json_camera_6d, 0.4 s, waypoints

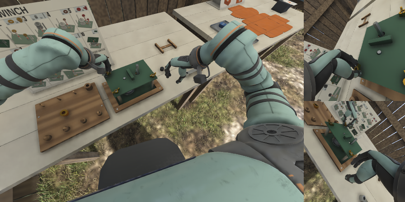R 86 -93 408, -4 48 88, -72 -62 31, 32, tips 13 17 104, 20 62 105, 6 62 105. L -198 -123 446, -5 46 89, -15 87 -46, 9, tips 13 -27 105, 21 -48 106, 5 -50 106. Base. Camera 456, 5 -46 -89
{"right": {"position": [0.086, -0.093, 0.408], "rotation": [-0.693, 0.618, -0.371, -0.720, -0.623, 0.306], "gripper": 0.032, "thumb": [0.013, 0.017, 0.104], "index": [0.020, 0.062, 0.105], "middle": [0.006, 0.062, 0.105]}, "left": {"position": [-0.198, -0.123, 0.446], "rotation": [0.988, 0.154, -0.027, -0.149, 0.873, -0.464], "gripper": 0.009, "thumb": [0.013, -0.027, 0.105], "index": [0.021, -0.048, 0.106], "middle": [0.005, -0.050, 0.106]}, "base": [0.000, 0.000, 0.000]}

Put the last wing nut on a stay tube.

{"right": {"position": [0.086, -0.093, 0.408], "rotation": [-0.693, 0.619, -0.371, -0.720, -0.623, 0.307], "gripper": 0.032, "thumb": [0.012, 0.017, 0.104], "index": [0.020, 0.061, 0.105], "middle": [0.006, 0.061, 0.105]}, "left": {"position": [-0.198, -0.122, 0.447], "rotation": [0.988, 0.155, -0.027, -0.150, 0.872, -0.466], "gripper": 0.017, "thumb": [0.013, -0.023, 0.105], "index": [0.021, -0.052, 0.105], "middle": [0.005, -0.055, 0.106]}, "base": [0.000, 0.000, 0.000]}
